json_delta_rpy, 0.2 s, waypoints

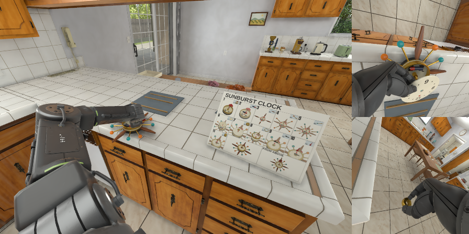R 742 -202 107, 0 0 -100, 95 -32 0, 8, tips 14 26 104, 12 55 106, 5 38 53, -9 36 47, -18 35 42. L 398 759 113, 31 95 -11, 2 11 99, 0, tips 13 -33 104, 20 -44 106, 5 -44 105, -8 -33 51, -17 -32 46. Base. Head 48 33. Camera 114 68 570, 56 62 -54, 74 -67 0

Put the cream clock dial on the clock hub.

{"right": {"position": {"x": 0.0, "y": 0.1, "z": 0.1}, "grip": 0.00, "thumb": {"thumb_x": 1.5, "thumb_y": 15.1, "thumb_z": -5.1}, "index": {"index_x": 2.9, "index_y": -16.5, "index_z": -5.0}, "middle": {"middle_x": 0.0, "middle_y": 0.1, "middle_z": 0.0}, "ring": {"ring_x": -0.3, "ring_y": -0.6, "ring_z": -0.1}, "little": {"little_x": 0.3, "little_y": 0.0, "little_z": -0.1}}, "left": {"position": {"x": 0.2, "y": -0.2, "z": -9.3}, "thumb": {"thumb_x": 2.2, "thumb_y": -17.7, "thumb_z": -7.4}, "index": {"index_x": -2.5, "index_y": 9.6, "index_z": -3.9}, "middle": {"middle_x": -0.6, "middle_y": 8.5, "middle_z": -4.5}, "ring": {"ring_x": -0.2, "ring_y": -0.3, "ring_z": 0.3}, "little": {"little_x": 0.5, "little_y": 0.1, "little_z": -0.1}}, "base": {"forward": 0.0, "left": -0.2, "turn_left": 0.0}, "head": {"pan": -0.1, "tilt": 0.0}}
